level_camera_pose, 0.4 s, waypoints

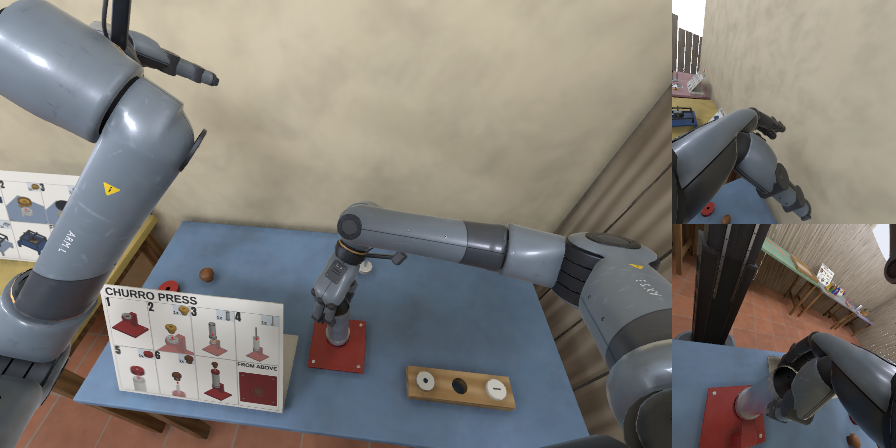R 2 625 319, 1 100 0, -66 0 -75, 44, tips 16 12 123, 26 72 125, 6 72 124, -13 40 60. L -221 159 440, 32 50 80, 89 13 -44, 96, tips 17 13 122, 29 -106 124, 6 -107 125, -18 -107 121. Base. Camera 1658, 0 74 68, 100 0 0
R500656330501600500434500425044t500500500i500500500m500500500r500500500 L445540360532550580589513456096t500500500i500500500m500500500r500500500 B500500500

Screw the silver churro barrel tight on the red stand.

R499657331501600501400501502029t503531494i499484496m500485495r500501498 L444540360532550580589513456096
